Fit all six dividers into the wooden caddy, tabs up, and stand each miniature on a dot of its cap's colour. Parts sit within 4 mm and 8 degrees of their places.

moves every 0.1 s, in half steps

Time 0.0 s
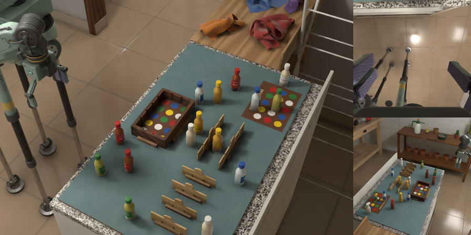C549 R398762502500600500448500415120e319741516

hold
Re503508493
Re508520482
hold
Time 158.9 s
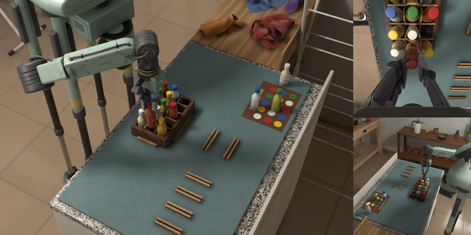C549 R477782506500600500587500451018e391747504

R500552500e491526496
R500546500e493522497
R500536500e494518498
R500524500e496512498
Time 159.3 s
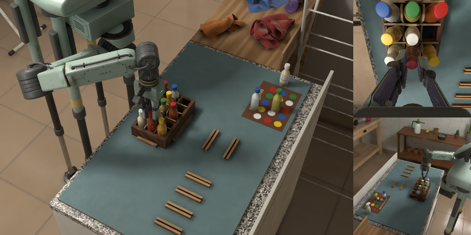C549 R477791506500600500587500451018e390752503

R500512500e498506499
R500506500e498502499
R500502500
hold
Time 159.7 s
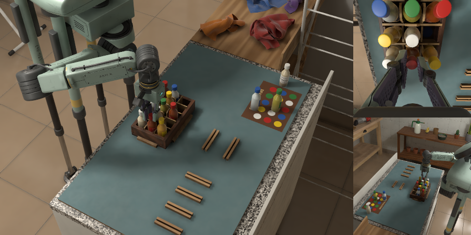C549 R477794506500600500587500451018e389753503

hold
R500500500500500500510
R500500500500500500509
hold
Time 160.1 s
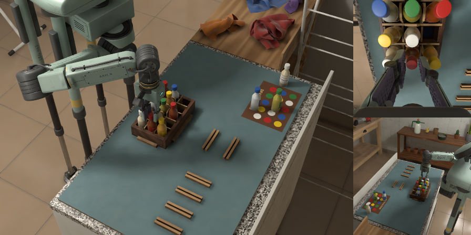C549 R477794506500600500587500451027e389753503

hold
R500490500
R500472500
R507458503
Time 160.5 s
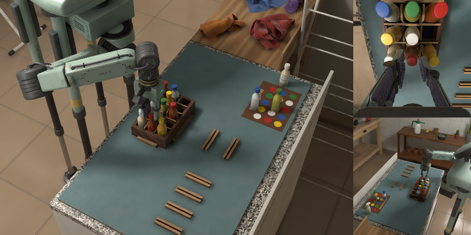C549 R477790506500600500587500451027e390752503

R520456509
R543466516500500500509e543458486
R572482524e569450475
R592494533e590450469
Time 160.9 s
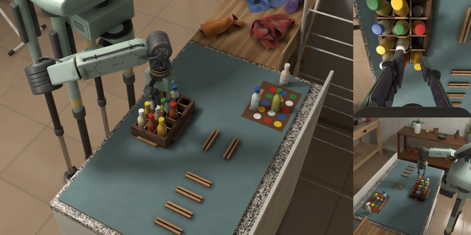C549 R486784509500600500587500451030e399743500

R602498537e604458466
R602500537e614488458
R600500536e614496462
R600502536e618502468
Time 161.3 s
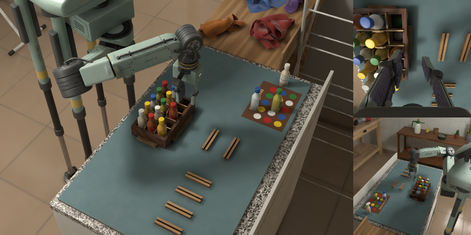C549 R510783517499600500587501451036e423738491

R601500539e621506476
R601502539e616500489
R602502537e617508496
R600500536e616518500
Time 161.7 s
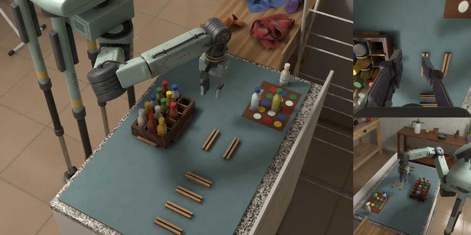C549 R532784525499600500587501451036e448738488

R602500537e613512510
R602502535e605498523
R602502537e600494532
R600500536e593496536
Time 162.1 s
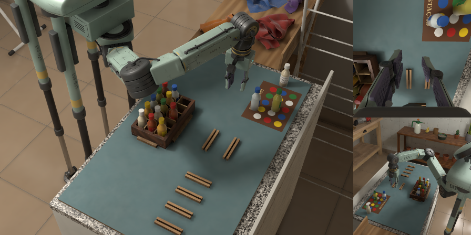C549 R553784533499600500587501451036e472739492

R600500536e591498541
R589508532e581504539
R570522524e563512531
R546530513
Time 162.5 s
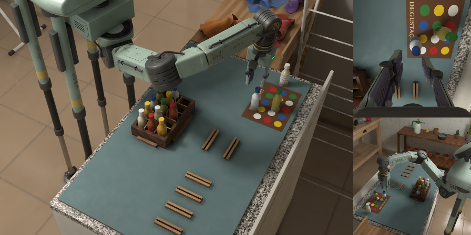C549 R570786539499600500587501451036e489740500

R522528505
R508518501
hold
hold
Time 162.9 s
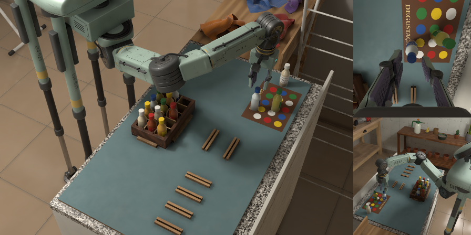C549 R572789539500600500587500451036e492742501

hold
R498516499
R497532497
R497534497
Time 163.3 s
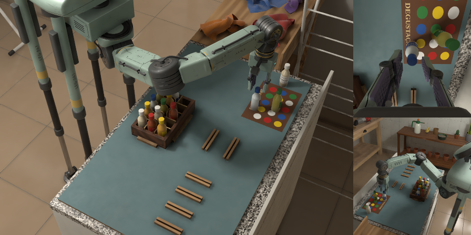C549 R572793539500600500587500451036e492744500

R498524499500500500464
R500512500
R500506500
hold
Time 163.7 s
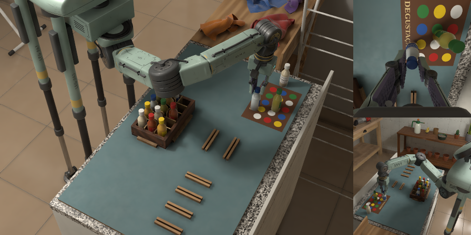C549 R572796539500600500587500451022e492746499

hold
hold
R500480500e498488504
R500458500e496474509
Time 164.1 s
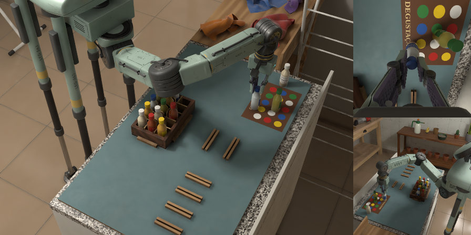C549 R572795539500600500587500451018e491745499

R494432498e493466512
R485418496e487464510
R471410487e472460503
R453412482e460460498
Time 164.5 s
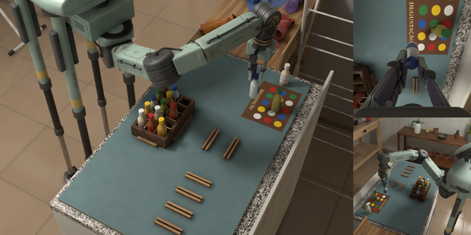C549 R567776537500600500587500451018e488737501

R437422475e444466489
R425434472e434474482
R414450467e423482476
R408466465e417492471
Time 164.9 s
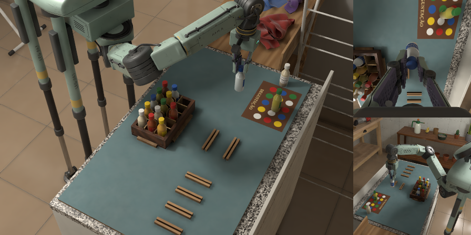C549 R553764532501600500587499451018e474731498

R401482462e409502468
R399492461e404510470
R399498461e403516473
R401500462e407520478
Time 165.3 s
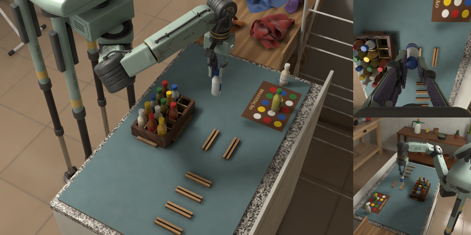C549 R530761524501600500587499451018e454732492

R397502462e404526481
R399502461e406530486
R399502461e403528493
R403502463e390510512
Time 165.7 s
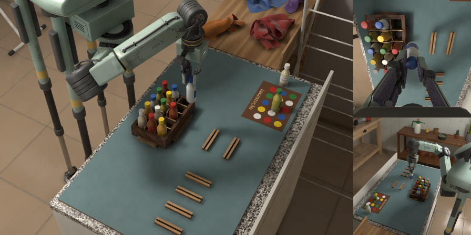C549 R508761516501600500587499451018e433738489

R407502464e393504521
R416504468e397496532
R439510476e423498528
R462514486
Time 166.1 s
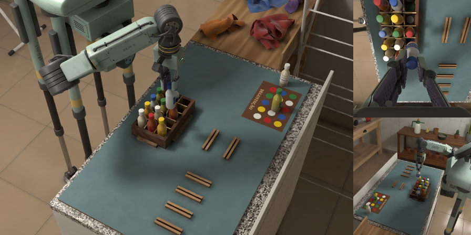C549 R493763510500600500587500451018e413738495

R482514492
R491512496
hold
hold
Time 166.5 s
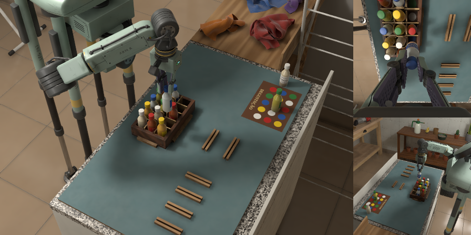C549 R491765510500600500587500451018e410741495

hold
R500518500
R501538498
R501556498e483518499
